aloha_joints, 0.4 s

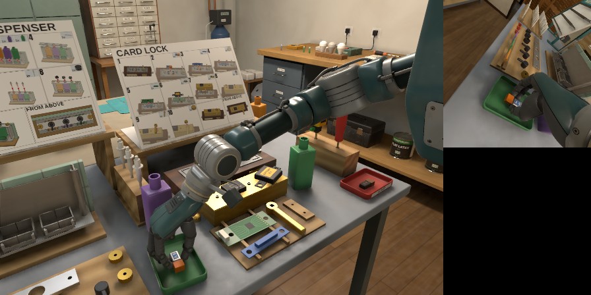R joints 64 -10 -103 74 62 -39 8, 362 330 822, -1 0 -100, 7 100 0, 18, tips 15 29 125, 24 62 126, 7 62 126, -10 40 66, -21 39 60. Torso joints 754. Camera -85 472 1288, 78 -44 -44, -50 -87 -1
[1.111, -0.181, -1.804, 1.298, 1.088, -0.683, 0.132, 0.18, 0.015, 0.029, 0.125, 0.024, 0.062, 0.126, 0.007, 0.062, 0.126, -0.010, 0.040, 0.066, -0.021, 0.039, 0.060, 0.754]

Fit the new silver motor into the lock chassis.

[1.069, -0.172, -1.744, 1.300, 1.056, -0.731, 0.095, 0.01, 0.017, 0.043, 0.120, 0.023, 0.056, 0.123, 0.006, 0.056, 0.122, -0.010, 0.040, 0.064, -0.021, 0.039, 0.057, 0.754]
